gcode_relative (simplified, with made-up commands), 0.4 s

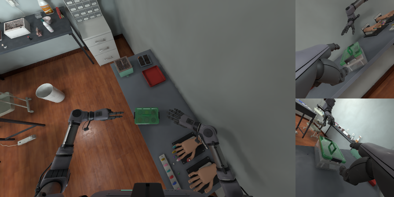R 332 -209 126, 20 35 -92, 48 78 40, 75, tips 24 57 116, 30 141 100, 5 154 102, -20 145 97, -44 122 85. L 363 263 114, 8 -43 -90, -16 88 -44, 71, tips 21 -60 116, 30 -139 101, 5 -153 101, -11 -40 66, -27 -38 59. Base. Head 0 69. Camera 216 0 898, 36 0 -93, 0 -100 0

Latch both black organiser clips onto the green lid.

M2
